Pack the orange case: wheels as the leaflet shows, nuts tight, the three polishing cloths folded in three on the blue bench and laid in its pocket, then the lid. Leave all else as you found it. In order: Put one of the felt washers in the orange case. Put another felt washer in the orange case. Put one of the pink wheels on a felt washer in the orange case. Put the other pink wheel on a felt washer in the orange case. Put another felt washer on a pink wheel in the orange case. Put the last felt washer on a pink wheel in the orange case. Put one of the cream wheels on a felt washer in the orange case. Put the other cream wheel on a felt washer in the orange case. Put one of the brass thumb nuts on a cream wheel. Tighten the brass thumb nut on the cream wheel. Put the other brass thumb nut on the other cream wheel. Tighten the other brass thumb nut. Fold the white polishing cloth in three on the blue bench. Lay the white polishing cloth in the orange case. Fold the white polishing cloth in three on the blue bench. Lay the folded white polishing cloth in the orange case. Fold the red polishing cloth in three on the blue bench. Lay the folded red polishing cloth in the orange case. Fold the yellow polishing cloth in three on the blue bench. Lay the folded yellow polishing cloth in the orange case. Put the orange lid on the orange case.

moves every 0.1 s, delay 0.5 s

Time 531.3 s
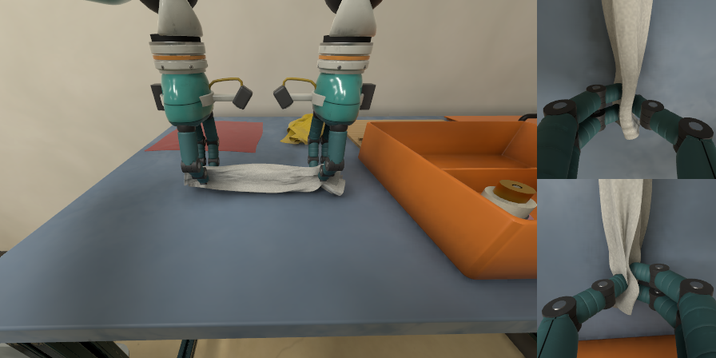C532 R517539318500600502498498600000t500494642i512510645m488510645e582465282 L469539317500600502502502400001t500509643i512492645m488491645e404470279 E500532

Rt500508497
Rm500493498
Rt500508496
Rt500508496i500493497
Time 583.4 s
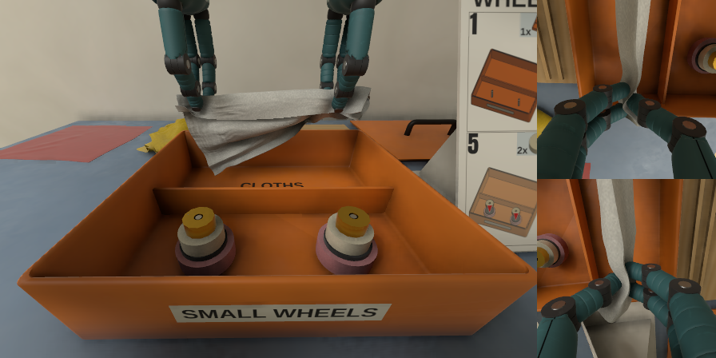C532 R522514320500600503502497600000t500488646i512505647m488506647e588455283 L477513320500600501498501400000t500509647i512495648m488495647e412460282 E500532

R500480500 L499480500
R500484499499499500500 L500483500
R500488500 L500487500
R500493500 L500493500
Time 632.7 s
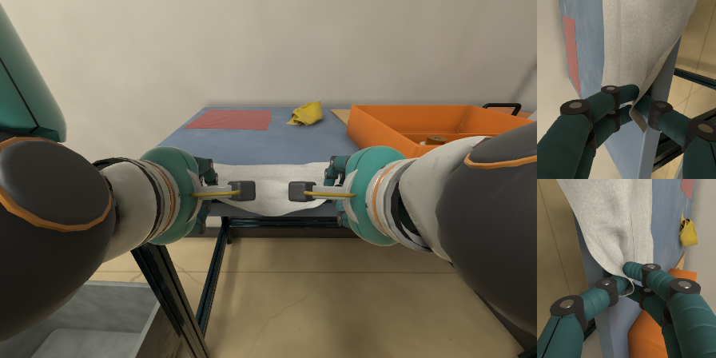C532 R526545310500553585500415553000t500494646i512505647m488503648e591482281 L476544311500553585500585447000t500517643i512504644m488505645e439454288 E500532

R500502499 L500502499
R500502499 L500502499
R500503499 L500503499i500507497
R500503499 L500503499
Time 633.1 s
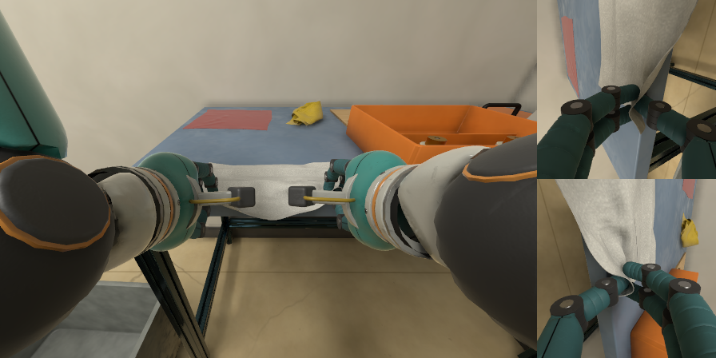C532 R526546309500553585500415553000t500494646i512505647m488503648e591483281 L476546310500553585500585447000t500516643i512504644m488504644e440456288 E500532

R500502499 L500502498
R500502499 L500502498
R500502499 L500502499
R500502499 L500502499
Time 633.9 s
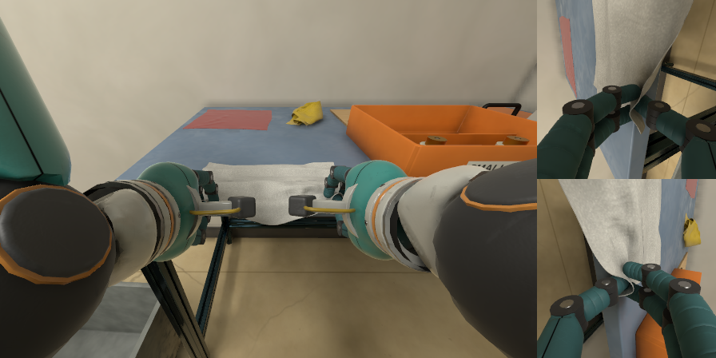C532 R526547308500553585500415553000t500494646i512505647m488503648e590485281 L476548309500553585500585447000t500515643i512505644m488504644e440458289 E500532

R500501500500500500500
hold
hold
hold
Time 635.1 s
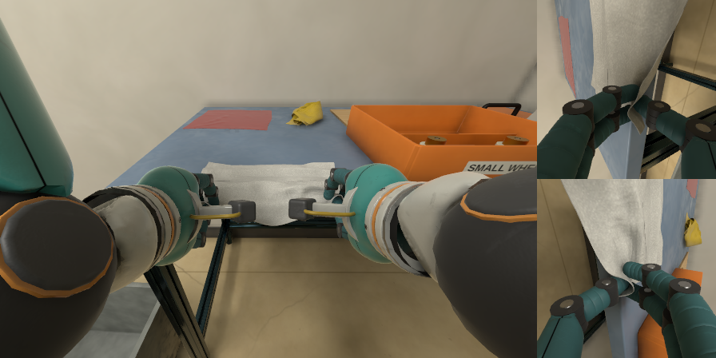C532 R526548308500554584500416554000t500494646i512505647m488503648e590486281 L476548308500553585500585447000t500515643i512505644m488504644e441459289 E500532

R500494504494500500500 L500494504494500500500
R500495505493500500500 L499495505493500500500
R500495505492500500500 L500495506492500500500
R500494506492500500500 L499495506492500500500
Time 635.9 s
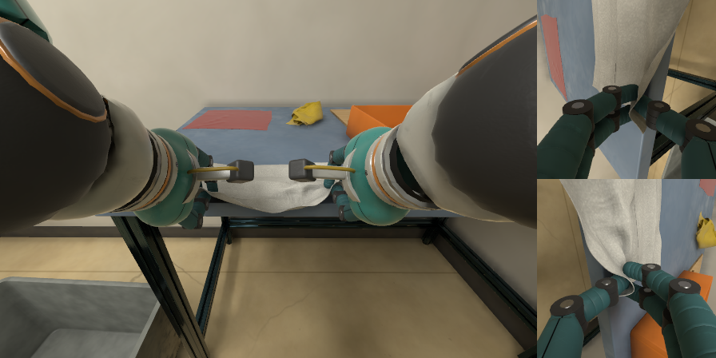C532 R526544310500566575500425566000t500494646i512505647m488503648e593477281 L476544311500565576500576435000t500515643i512505645m488504644e435447286 E500532

R500496506491500500500 L499496506491500501500e490492495
R500494507492499500500 L500496507491500500500e491493495
R500497506491499500500 L499497507491500500500e492494496
R500498506491500500500 L499498506492500501500
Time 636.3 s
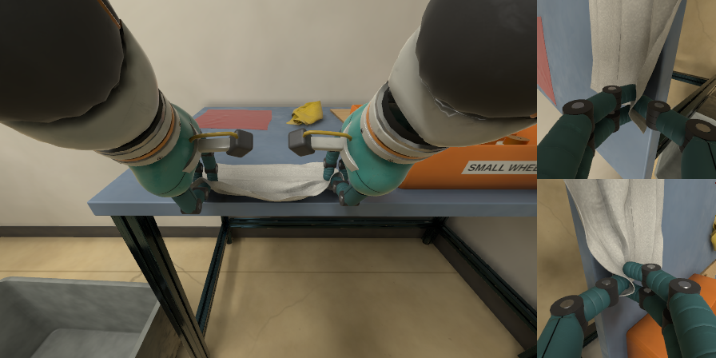C532 R526541313500576565501435576000t500494646i512505647m488503648e596469281 L476540314501575566500566425000t500515643i512505645m488504644e431437283 E500532

R500498507492500500500 L500497506492500500500
R501498507492500500500 L500498506491500500500
R501498506491500500500 L499498507491500500500e497497498
R500498506491500500500 L499498506492500500500e495502499
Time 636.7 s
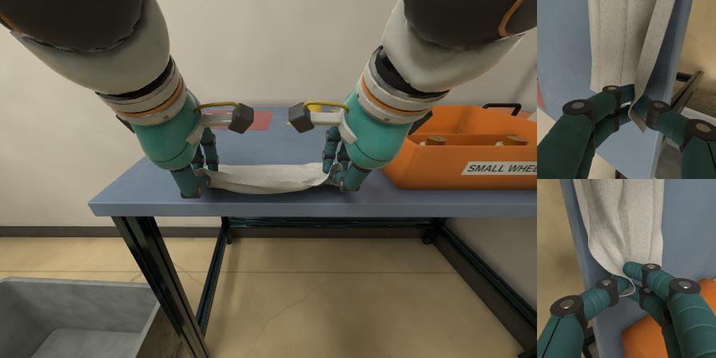C532 R526540316500584555500445584000t500494646i512505647m488503648e597464280 L476539316500584555499555416000t500515643i512505645m488504644e427434281 E500532

R500498506492500500500 L499499506492500500500e495503500
R500498506492500500500 L499498507491500500500
R500499506491500500500 L499499506491500500500
R500497507492500501500 L500498506492500500500
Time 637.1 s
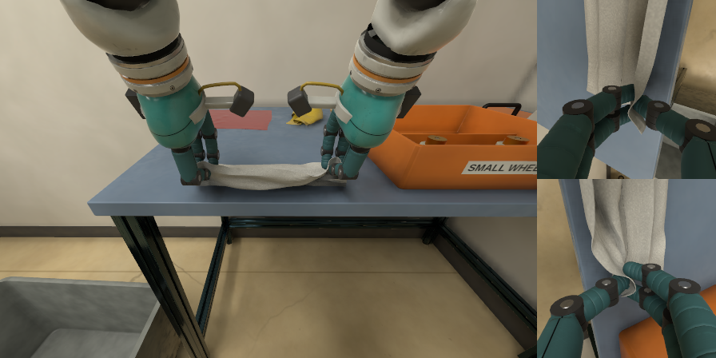C532 R527539319500590544500456590000t500494646i512505647m488503648e596462280 L476538319500590544499544410000t500515643i512505645m488504644e426431280 E500532

R500498506492500500500 L500499506491500500500
R500500506492500500500 L500500506491500501500
R500500506492500500500 L499500506492500500500
R500501505493500500500 L500500505493500500500
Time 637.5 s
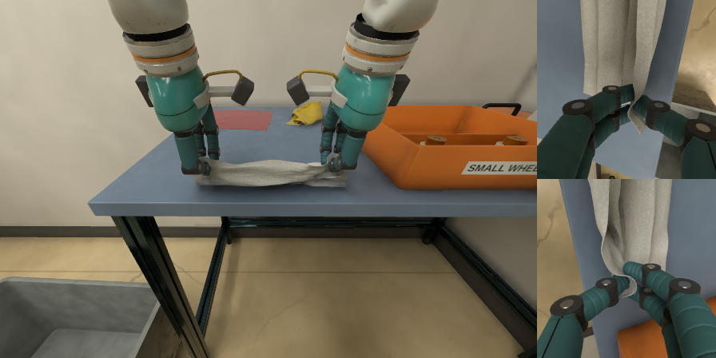C532 R527538321500594533500467594000t500495646i512505647m488503648e595461281 L475538321500594533500533406000t500515643i512505645m488504644e425432280 E500532

R500501505494500500500e493499503 L500500505494500500500
R500501504494500500500 L500500504495500500500
R500500504495500501500 L500501503495500500500
R500500503496500501500 L500501503496500500500i500507496
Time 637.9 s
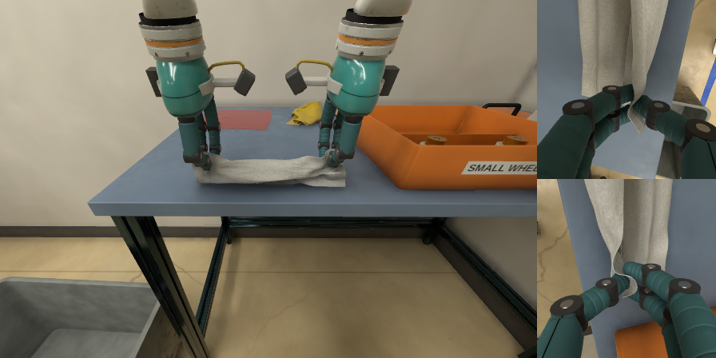C532 R526538323500598522500478598000t500495646i512505647m488503648e593461282 L476537324500598521500521402000t500515643i512505645m488504644e425434281 E500532

R500501502497500500500 L500501502496500500500
R500501502497500499500 L500500502
L500500502498500500500
hold
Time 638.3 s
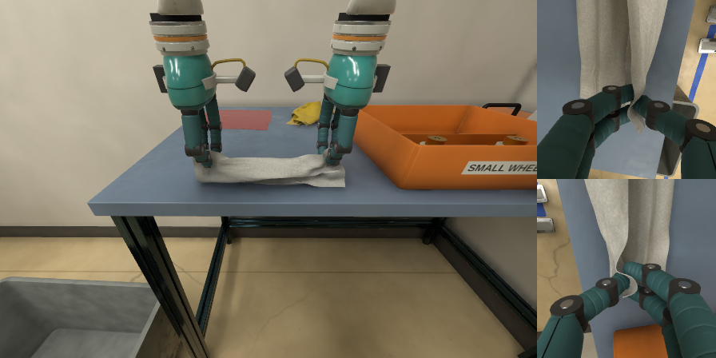C532 R526538325500599511500489599000t500495646i512505647m488503648e590461283 L475537326500599512500512401000t500515643i512505645m488504644e424439282 E500532

R500500500
hold
hold
R500500501499500500500 L500500501
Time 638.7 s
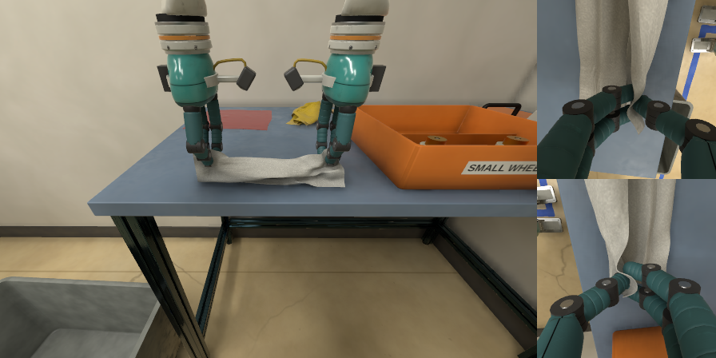C532 R526538326500600507500493600000t500495646i512505647m488503648e589462284 L475537327500600508500508400000t500515643i512505645m488504645e424440283 E500532

R500500502498500500500 L500500502499500500500
R500501502498500501500 L500501502498500500500
R500501503497500501500 L499501502497500500500
R500501504496500500500 L500501504496500500500
R499501504495500500500 L500501505495500500500
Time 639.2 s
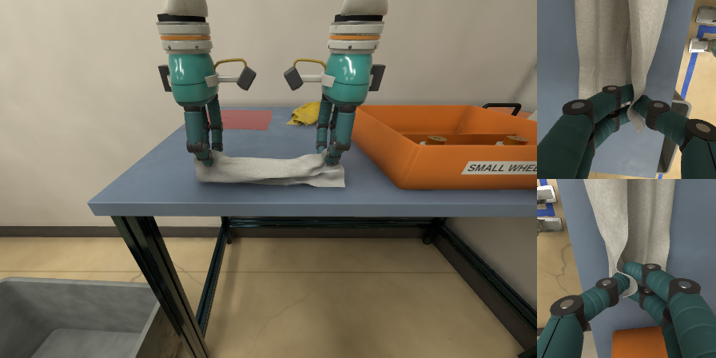C532 R526538326500600507500493600000t500495646i512505647m488503648e588462284 L476537327500600507500507400000t500515643i512505645m488504645e425441283 E500532

R500502505494500500500 L500502505494500500500
R500502506495500500500 L500502505494500500500
R500502506494500500500 L500502506495500500500t500492497
R500502506494500500500 L499502506494500501500
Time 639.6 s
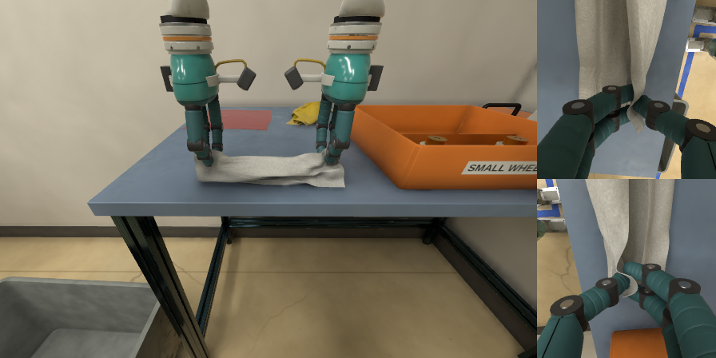C532 R526538328500600502500498600000t500495646i512505647m488503648e586463284 L475538328500600503500503400000t500515643i512505645m488504645e425443284 E500532

R500502506494500500500 L500502506494501501500
R500502506494500500500 L500503505494500500500
R500503506494500500500 L500503505494500500500
R499503505494500500500 L499503506494500500500
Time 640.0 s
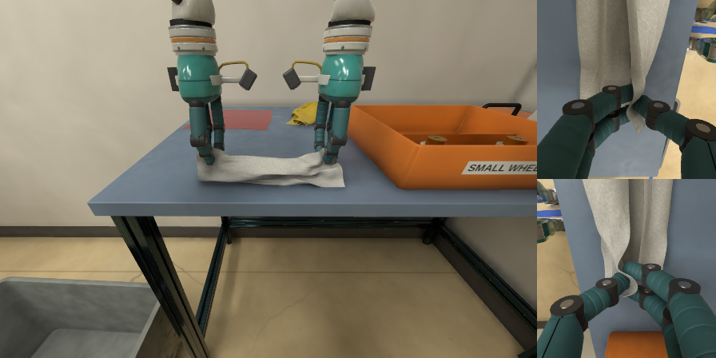C532 R526539330500600495500505600000t500495646i512505647m488503648e583465285 L476538330500600495500495400000t500515643i512505645m488504645e427447285 E500532

R500504505495500500500 L500504505494500500500
R500504506495500500500 L500505505494500500500
R500505506494500500500 L500505506495500500500
R500505505494500500500 L500505506495500500500
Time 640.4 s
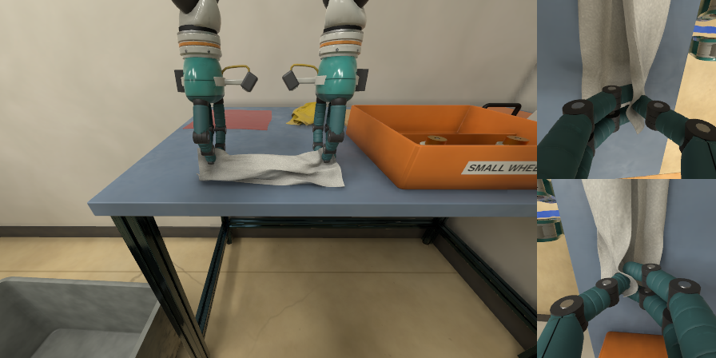C532 R526540332500599485501515599000t500495646i512505647m488503648e578467287 L475539332500599486500486401000t500514643i512505645m488504645e431452287 E500532

R500505505495500500500 L500505505494500500500
R500504505495500500500 L500504504495500500500
R500503504496500500500 L500503503496500500500
R499502502497500500500 L500503502497500500500
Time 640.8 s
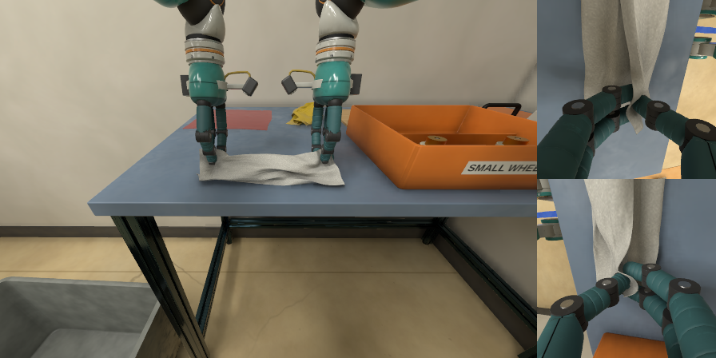C532 R526542334500597477501523597000t500495646i512505647m488503648e571470288 L475541335500597477499477403000t500514643i512505645m488504645e437459289 E500532

R500502502498500500500 L500503502498500500500
R500502501498499500500 L500502502498500500500
R500501501
hold
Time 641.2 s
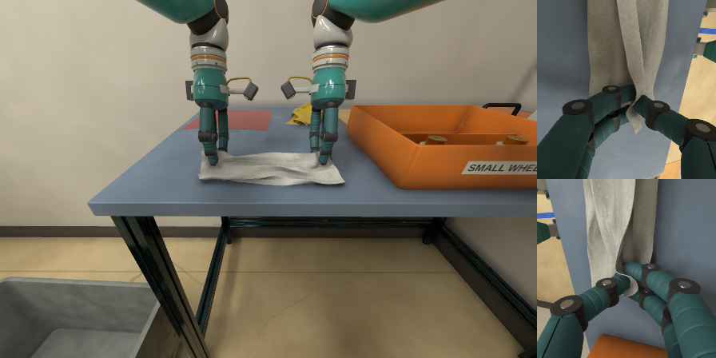C532 R527544336499595469501531595000t500495646i512505647m488503648e560474289 L475543337500595469499469405000t500514643i512505645m488504645e444467289 E500532

hold
hold
hold
Rt500514493i500489495m500488494 Lt500494497i500504497m500504497
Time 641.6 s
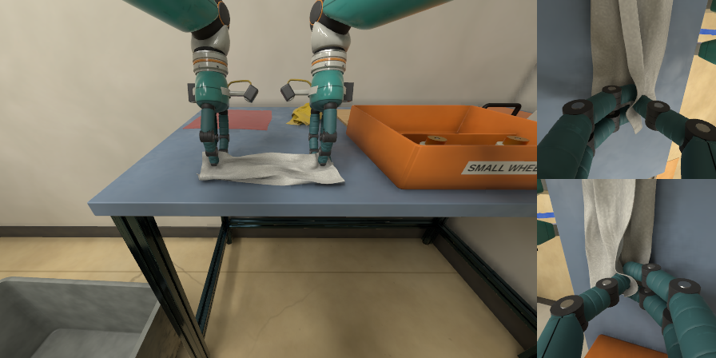C532 R526544337499594465500535594000t500495646i512505647m488503648e553476288 L476544337500594466499466406000t500514643i512505645m488504645e451473288 E500532

Rt500501497i500501498m500501497 Lt500500499i500491500m500492501
Rt500486499i500513499m500515498 Lt500507502i500478502m500478502
Rt500481500i500518500m500519499 Lt500510503i500476502m500476502
Rt500479501i500518500m500520500 Li500479502m500479502
Rt500490500i500510500m500511500
Rt500497500m500504500
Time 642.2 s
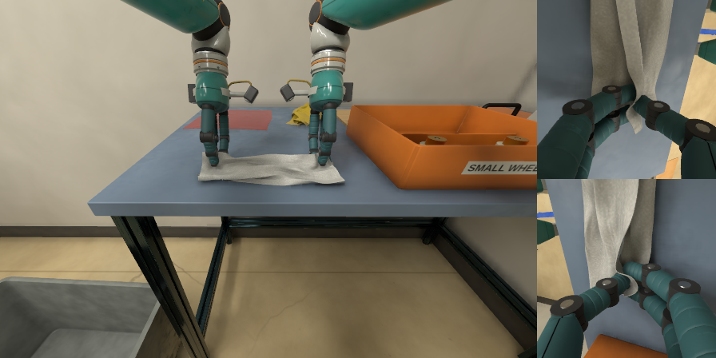C532 R526544337500594466500534594000t500495646i512505647m488503648e552476288 L475544337500594466499466406000t500514643i512504645m488504644e452473288 E500532

Li500498500m500498500
hold
Ri500499500
hold
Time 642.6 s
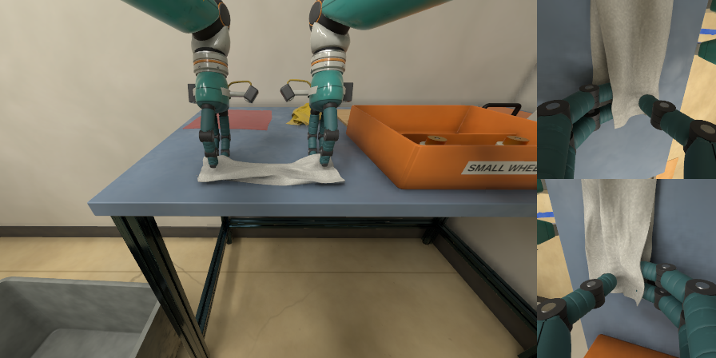C532 R526544337500594466500534594024t500479645i512520647m488519646e552476288 L475544337500594466499466406022t500522645i512482646m488482646e452473288 E500532

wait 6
R500500500501500500500 L500500500501500500500
R500500501
R500500501502500500500 L500499501502500500500
R499500501 L500500502502500500500
R501499502503501500500 L500499502503500500500
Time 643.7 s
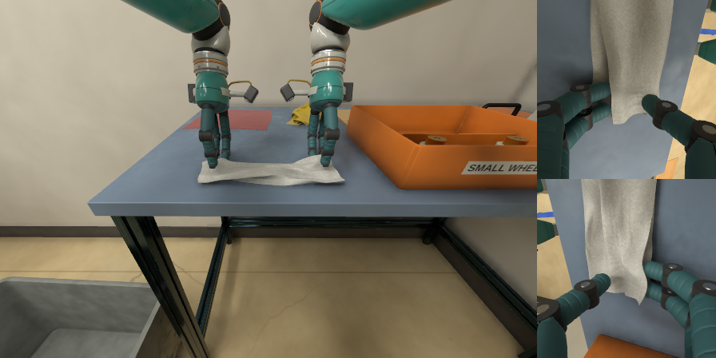C532 R526544337500594466500534594030t500476645i512523646m488523646e552476288 L475544337500594466499466406030t500524646i512477647m488477647e452473288 E500532

R500500502503500500500 L500500502503500500500
R501500503504500500500 L500499503504500500500
R500500503504500500500 L501500503504500500500
R500500503504500500500 L500500503504499500500
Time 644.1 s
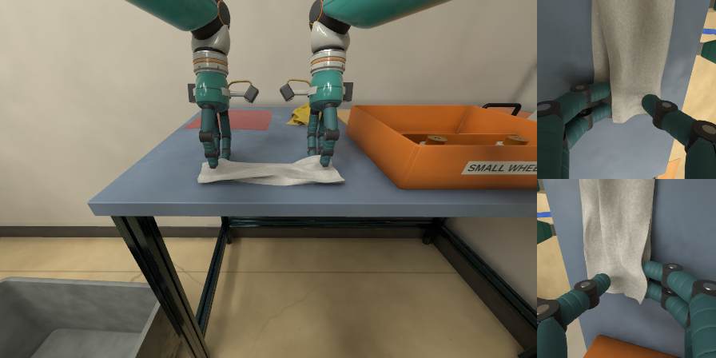C532 R527544338500595468500532595030t500476645i512523646m488523646e555476288 L475544338500595468499468405030t500524646i512477647m488477647e449471289 E500532

R500500503504500500500 L500500503504500500500
R500500503505501500500 L500500503505500500500
R500500503505501500500 L500500503505500500500
R500500503504500500500 L500500504505500500500
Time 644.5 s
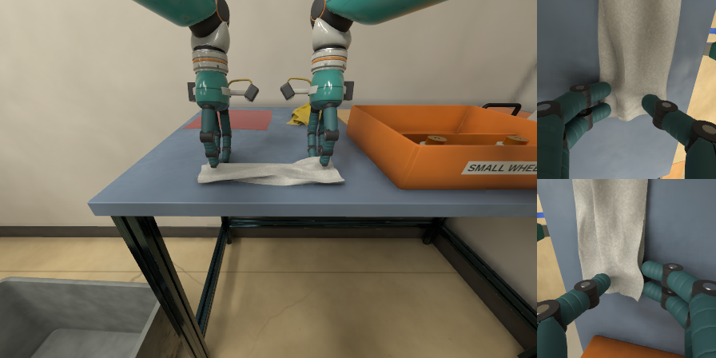C532 R527544339500596473500527596030t500476645i512523646m488523646e560474289 L476544339500596474499474404030t500524646i512477647m488477647e445468289 E500532

R501500504504500499500 L500500505504500500500
R500500505505500500500e505494500 L500500504504500500500
R500500505505500500500e506494500 L500500504505500500500
R500499504505500500500 L500499505505500500500e498491500
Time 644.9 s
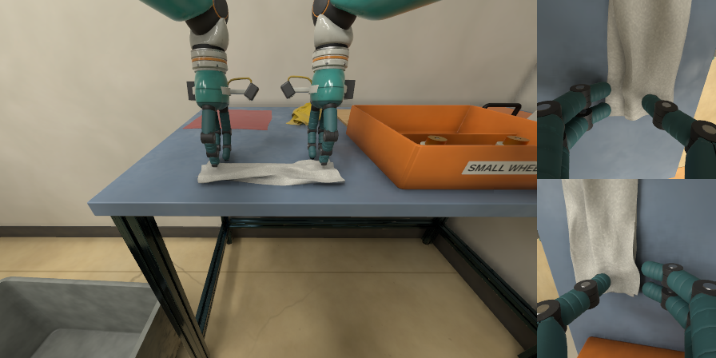C532 R526544340499598480501520598030t500476645i512523646m488523646e564473289 L476544340500598480500480402030t500524646i512477647m488477647e442464289 E500532

R500500504504500500500 L500501504504500500500
R500499505504500500500 L501499504504500500500
R500500505505500500500 L500500505504500500500
R500500504505500500500 L500499504504500500500
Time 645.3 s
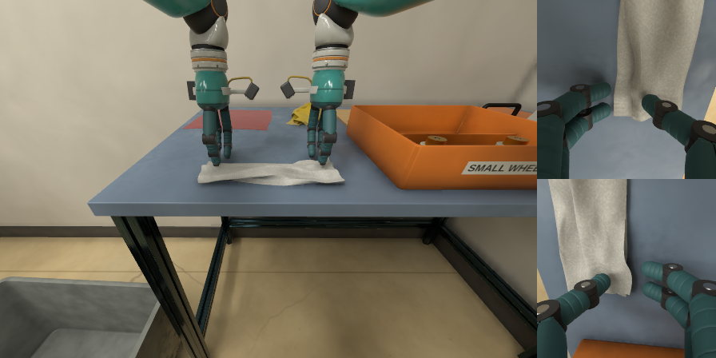C532 R527544342500599487501513599030t500476645i512523646m488523646e566471289 L476544343500599487499487401030t500524646i512477647m488477647e440462289 E500532

R500497503504500500500 L499496504504500500500
R500493502 L500493503503500500500
R500491501502500500500 L500491501502500500500
R500491501 L500491500502500500500
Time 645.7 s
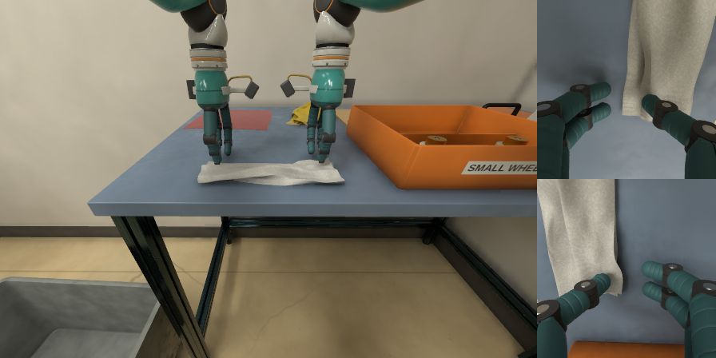C532 R526544344500600494501506600030t500476645i512523646m488523646e569470288 L476544345500600493499493400030t500524646i512477647m488477647e439460289 E500532

R500491501501500500500 L500492500
R500493501501500500500 L500493501501500500500
R500495500501500500500 L500495501
R500496500 L500496500
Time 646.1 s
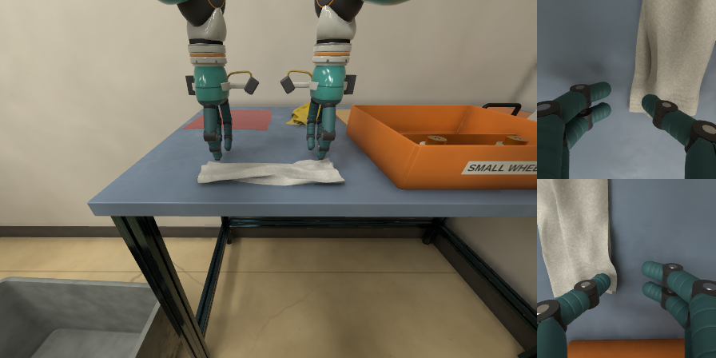C532 R526542346500600497501503600030t500476645i512523646m488523646e570469288 L476542346500600498500498400030t500524646i512477647m488477647e438457288 E500532

R500497500
L500499500
hold
hold
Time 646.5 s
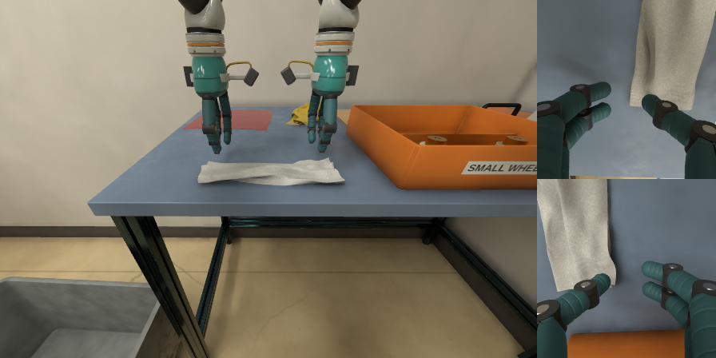C532 R527539346500600499501501600030t500476645i512523646m488523646e572467288 L476538346500600500500500400030t500524646i512477647m488477647e437454288 E500532

R500500496 L500500497
R500501492 L500500493501500500500
R500501487 L501500488
R499501483501499500500 L501501484
R499502481e514494497 L501503483
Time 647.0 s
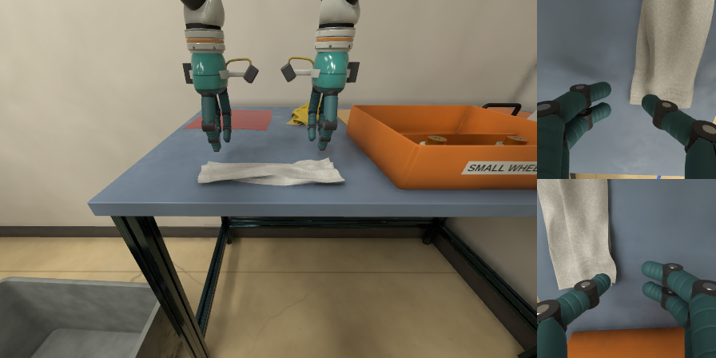C532 R527538346500600500501500600030t500476645i512523646m488523646e572466288 L476538346500600500500500400030t500524646i512477647m488477647e436454288 E500532

R499505481e512495497 L501505484
R499508484 L501507487
R500511487 L500510490
R500510493 L500510494
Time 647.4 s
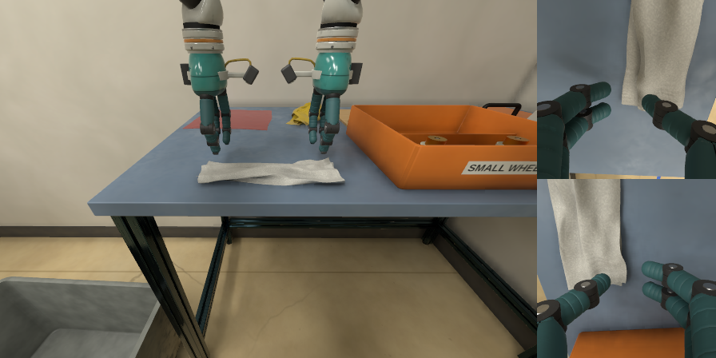C532 R526538342500600500501500600030t500476645i512523646m488523646e575466287 L476538342500600501500501400030t500524646i512477647m488477647e434451287 E500532

R500508498 L500508497
R500505499 L500505499
hold
hold
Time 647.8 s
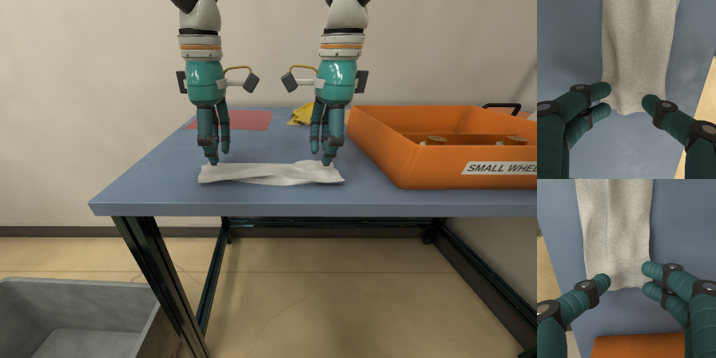C532 R526542333500600501500499600030t500476645i512523646m488523646e582465286 L476541335500600501500501400030t500524646i512477647m488477647e430449286 E500532

hold
hold
R500501500 L500501500
R500502500
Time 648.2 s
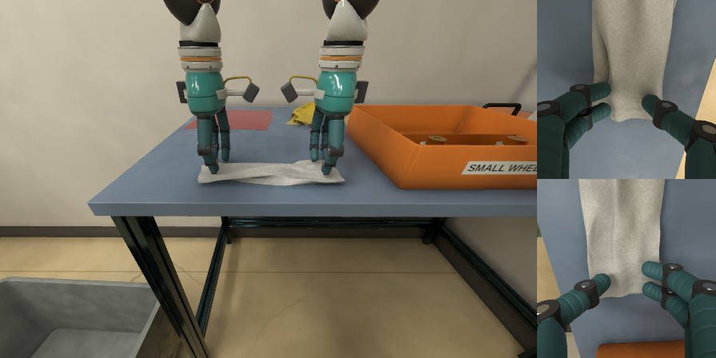C532 R526544332500600501500499600030t500476645i512523646m488523646e582466286 L476543334500600500500500400030t500524646i512477647m488477647e430450286 E500532

R500502500 L500501500
R500502500 L500501500
R500502500 L500501500
R500502500 L500501500
R500502501 L500502500
hold
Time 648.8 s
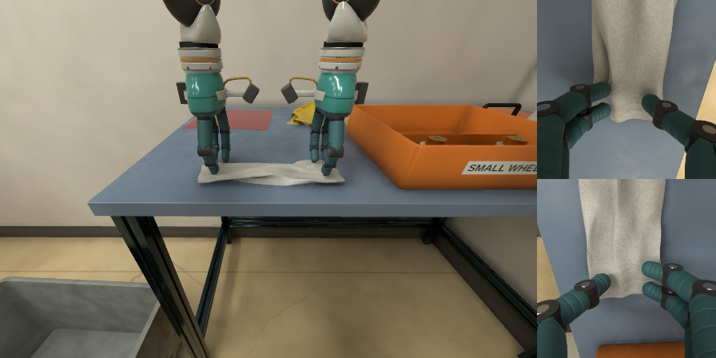C532 R526544332500600500500500600030t500476645i512523646m488523646e582466286 L476544334500600500500500400030t500524646i512477647m488477647e430450287 E500532

R500501500 L500502500
R500501500
R500502500 L500502500
R500502500 L500502500
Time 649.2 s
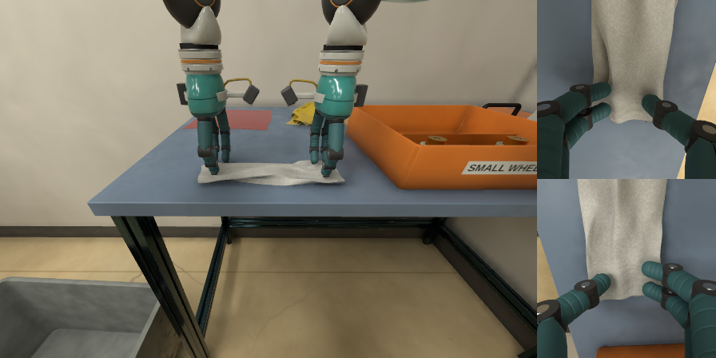C532 R526545332500600500500500600030t500476645i512523646m488523646e582466286 L476544334500600500500500400030t500524646i512477647m488477647e430450287 E500532

R500502500 L500502500
R500502500 L500501500
R500502498 L500502499
R500502497 L500502497
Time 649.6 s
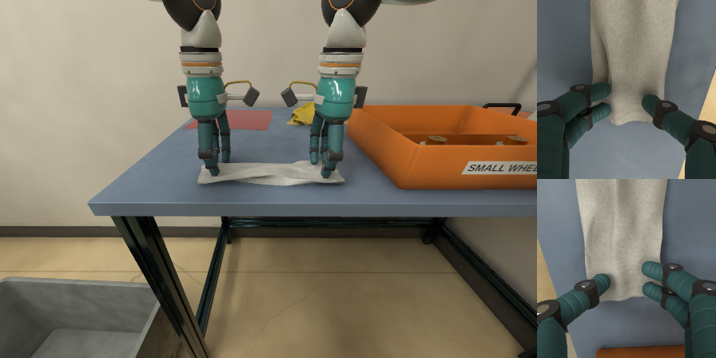C532 R526546333500600500500500600030t500476645i512523646m488523646e582467286 L476545334500600500500500400030t500524646i512477647m488477647e431451287 E500532

R500502496 L500501495
R500502494 L500500494
R500502493 L500500492
R500502492 L500501491
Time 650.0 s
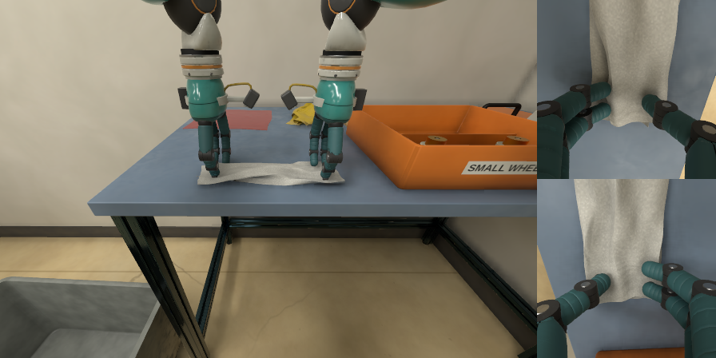C532 R526547332500600500500500600030t500476645i512523646m488523646e582467286 L476546334500600500500500400030t500524646i512477647m488477647e431451287 E500532

R500502491 L500502490
R500502491 L500503490
R500502491 L500502491
R501502491 L500502491
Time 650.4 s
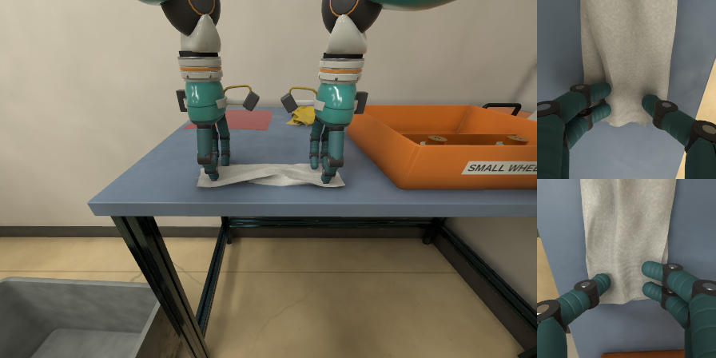C532 R526548330500600501500499600030t500476645i512523646m488523646e583468286 L476546331500600500500500400030t500524646i512477647m488477647e429450286 E500532

R501502491 L500502490
R501502491t500500501 L500502490t500501500
R500502490m500499501 L500502490
R500502491 L500501490
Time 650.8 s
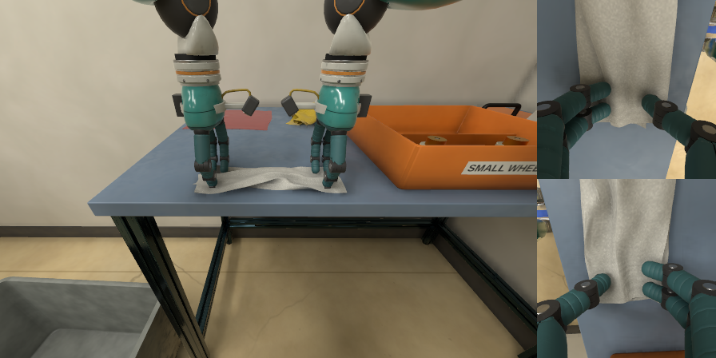C532 R526548327500600501500499600030t500476645i512523646m488523646e585467285 L476547328500600500500500400029t500524646i512477647m488477647e428449286 E500532

R500502491 L500501490
R501502492 L499502491500500500500t500502501
R501502493t500498500 L499501493
R500502494 L500501494
